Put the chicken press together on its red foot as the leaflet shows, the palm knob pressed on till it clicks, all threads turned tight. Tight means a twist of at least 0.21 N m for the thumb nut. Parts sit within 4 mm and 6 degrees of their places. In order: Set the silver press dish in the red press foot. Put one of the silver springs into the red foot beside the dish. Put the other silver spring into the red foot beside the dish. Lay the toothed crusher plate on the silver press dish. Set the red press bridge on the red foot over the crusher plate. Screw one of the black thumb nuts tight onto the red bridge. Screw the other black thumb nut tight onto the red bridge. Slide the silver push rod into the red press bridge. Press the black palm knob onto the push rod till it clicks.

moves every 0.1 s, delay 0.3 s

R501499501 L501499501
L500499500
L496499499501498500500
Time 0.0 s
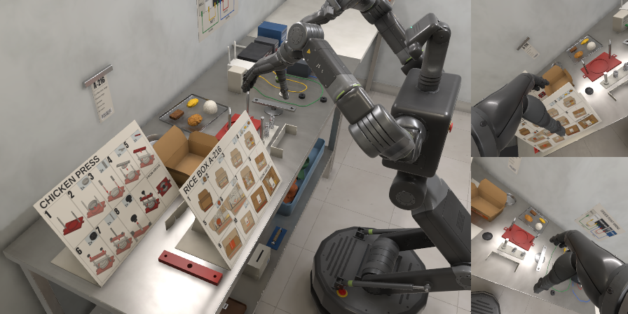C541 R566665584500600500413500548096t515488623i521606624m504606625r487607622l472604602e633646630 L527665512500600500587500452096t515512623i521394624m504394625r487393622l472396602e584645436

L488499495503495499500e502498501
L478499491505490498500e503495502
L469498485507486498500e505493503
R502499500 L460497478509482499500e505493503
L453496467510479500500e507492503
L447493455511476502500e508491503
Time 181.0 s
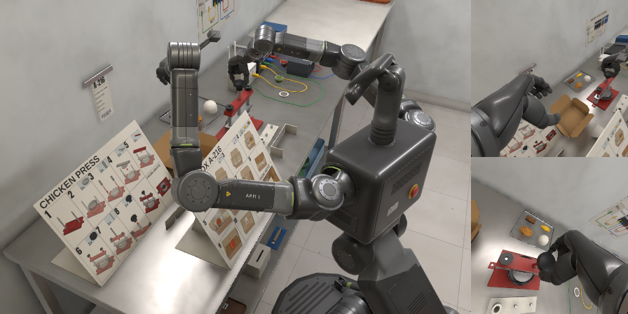C541 R506704593500600498425501566028t515514625i514570625m506545563r490543556l478542551e602673573 L468652502518591537565517426051t515486624i521421626m504421625r488420622l472419609e480673416

R502501499
R502503499t502533492i505470489
R502505500t503539488i507464484
R501507501t503541487i507462483
R501509501
R501510501
R501512500
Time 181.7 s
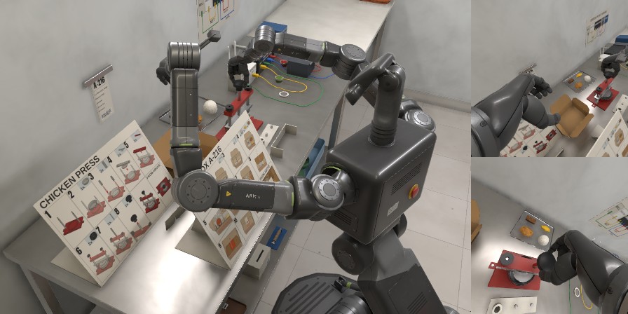C541 R506704593500600498425501566027t515515624i514569625m506545563r490543556l478542551e602673573 L469652502518591537565517426051t515486624i521421626m504421625r488420622l472419609e480673416

R501514501
hold
hold
R502509501
R501505501
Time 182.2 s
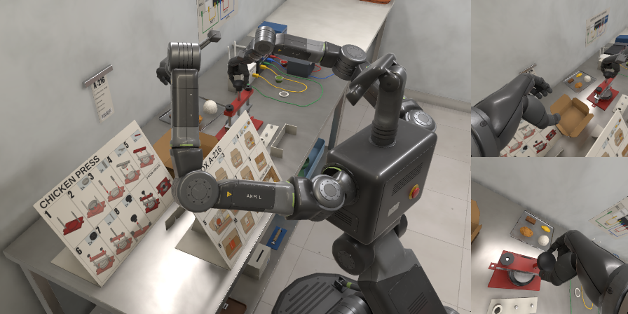C541 R506705593499600498425500566027t515515624i515570625m506545563r490543556l478542551e602674573 L469652502518591537565517426051t515486624i521421626m504421625r488420622l472419609e480673416

R501501501
R501497501
R502495500
R502494500
R502494499
hold
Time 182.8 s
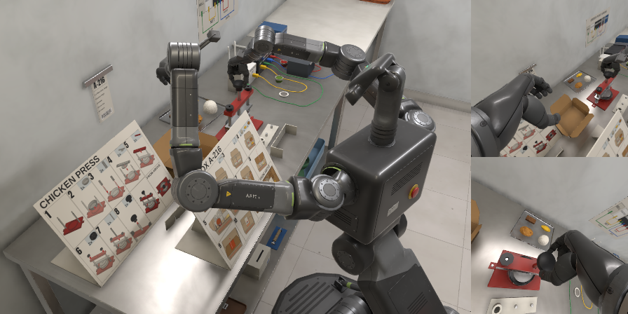C541 R506704593500600498425501566027t514515624i515569625m506545563r490543556l478542551e602673573 L468652503518591537565517426051t515486624i521421626m504421625r488420622l472419609e480673416

hold
Rt506540487
hold
R502499500
R502502500
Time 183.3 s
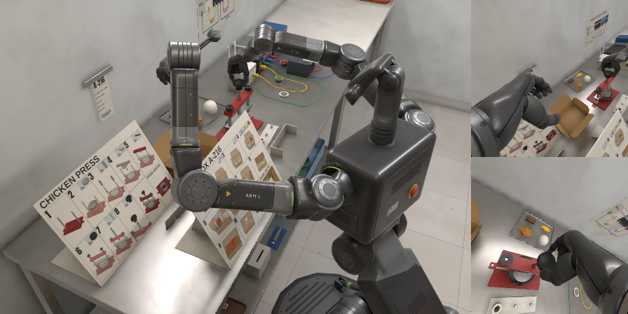C541 R506703593500600498425501566027t514515624i516569625m506545563r490543556l478542551e602673573 L468652502518591537565517426051t515486624i521421626m504421625r488420622l472419609e480673416

R502503500
hold
hold
hold
Rt501521496i502479494
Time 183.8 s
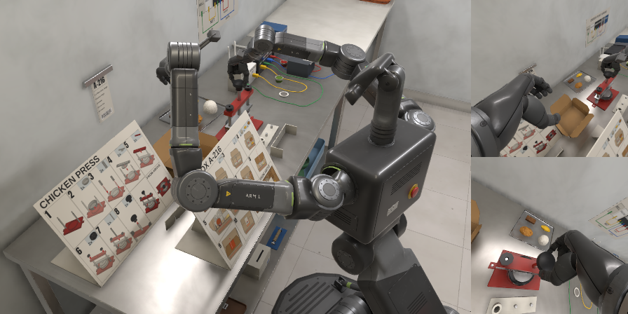C541 R506704593500600498425501566026t515515624i516569625m506545563r490543556l478542551e602673573 L468652502518591537565517426051t515486624i521421626m504421625r488420622l472419609e480673416

R501498500t501500500i500499500
Rt500499500i500501500
R502499500t500499500i501502500
R502499499t500499500i501502500
R502498500t500498500i501502500
Rt500495500i500509500m500499504r500498504l500499503
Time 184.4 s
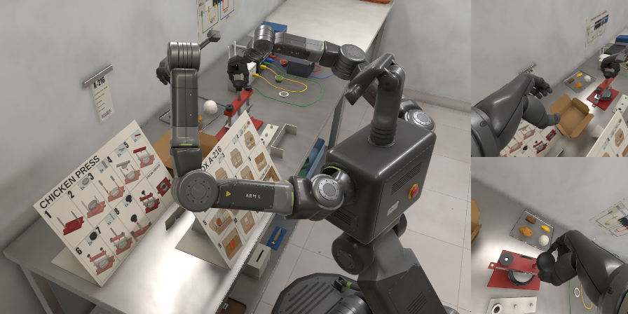C541 R506704593500600498425501566030t515513624i515571626m506545563r490543556l478542551e602673573 L468652502518591537565517426051t515486624i521421626m504421625r488420622l472419609e480673416

Rt500492500i499513500m500498507r500499504
Rt500496500m500498507r500498507l501498506
Rm500500506
Rt500501500m500501504r500500503l500500503
R502495499m500501503r500500502l500500502
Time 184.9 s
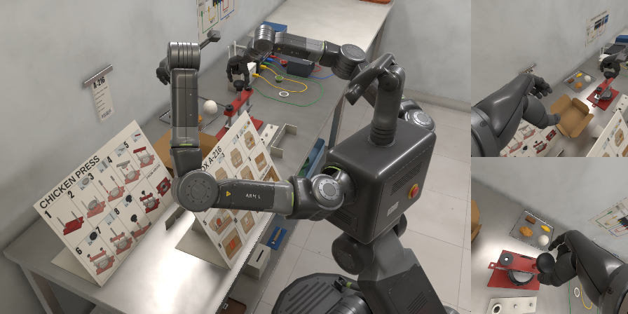C541 R506704593500600498425501566041t515507624i515583626m506543568r490542559l478541554e602673573 L468652502518591537565517426051t515486624i521421626m504421625r488420622l472419609e480673416

R502488500r500500502l500500502
R504481500m500500501
R509478500r500500502
R521480499
R536482499
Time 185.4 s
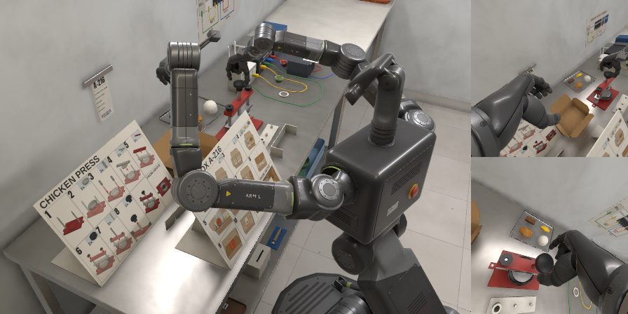C541 R506701593500600498425501566043t515507624i515586626m506543574r490541565l479539559e601672573 L468652503518591537565517426051t515486624i521421626m504421625r488420622l472419609e480673416

R548485498
R553487497
R554488496
R552489495
R545490495
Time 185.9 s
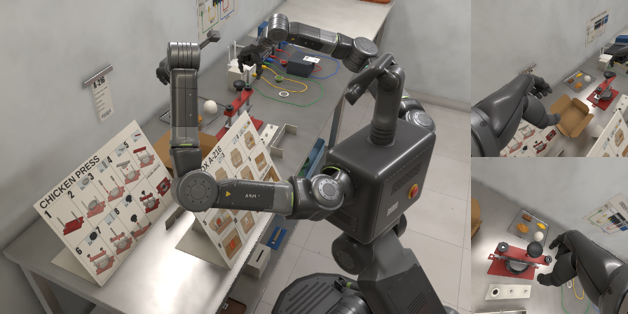C541 R519693593500600498425501566043t515507624i515586626m506543574r490541566l479539559e612668576 L468652503518591537565517426051t515486624i521421626m504421625r488420622l472419609e480673416

R535492496
R522495497
R511498499
hold
hold
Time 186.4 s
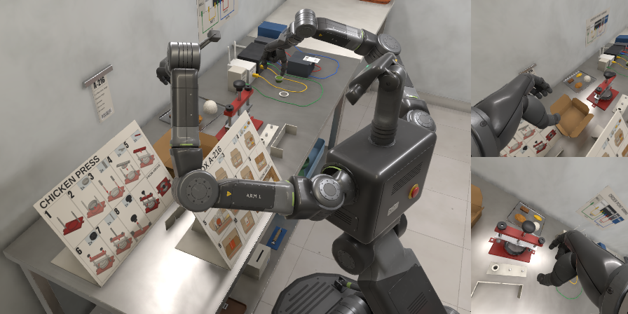C541 R540689591499600499425501566043t515507624i515586626m506543574r490541566l479539559e632668582 L469652502518591537565517426051t515486624i521421626m504421625r488420622l472419609e480673416

hold
hold
hold
hold
hold
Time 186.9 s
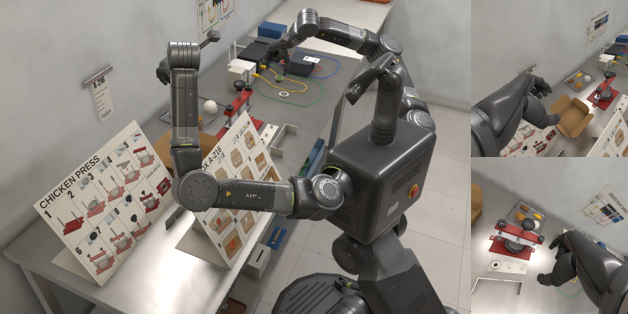C541 R541689591500600498425501566043t515507624i515586626m506543574r490541566l479539559e634668582 L468652503518591537565517426051t515486624i521421626m504421625r488420622l472419609e480673416

hold
hold
hold
hold
hold
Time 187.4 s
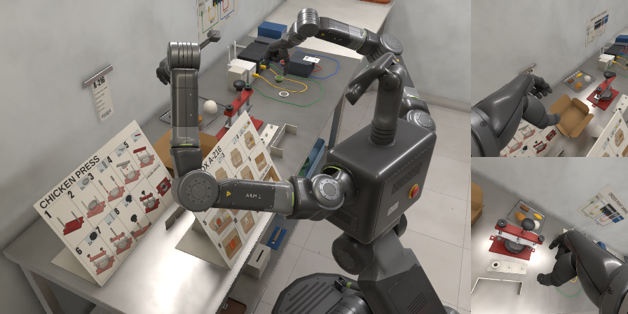C541 R541689591500600498425501566043t515507624i515586626m506543574r490541566l479539559e634668582 L468652503518591537565517426051t515486624i521421626m504421625r488420622l472419609e480673416

done
